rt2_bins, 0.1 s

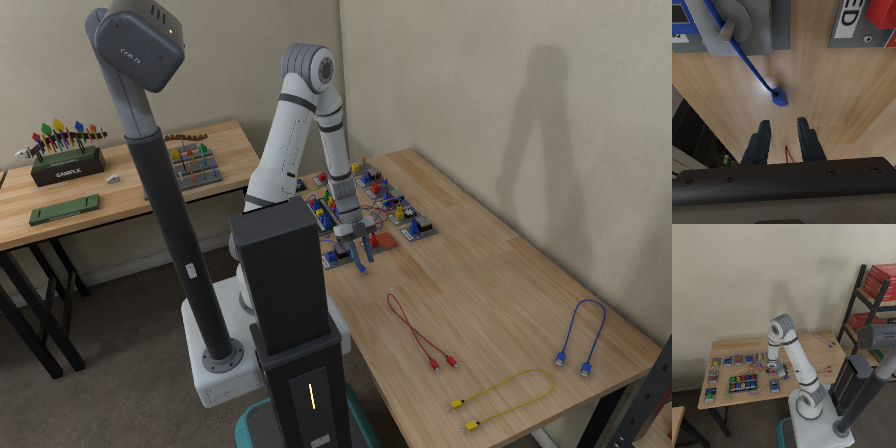R 137 -288 54, -50 -3 -86, 6 -100 0, 31. Base. Camera -747 101 910, 76 -27 -60, -38 -92 -7

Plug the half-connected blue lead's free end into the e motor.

0 132 129 123 129 123 144 195 128 128 128
